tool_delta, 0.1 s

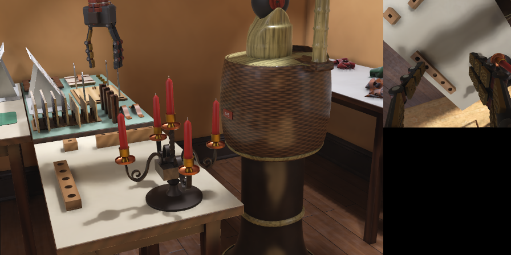R -290 254 1434, 1 100 -1, 96 -1 -28, 80. Base. Camera 1378, -1 32 95, 100 3 0

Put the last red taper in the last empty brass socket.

R547468499501500500500 B500500500
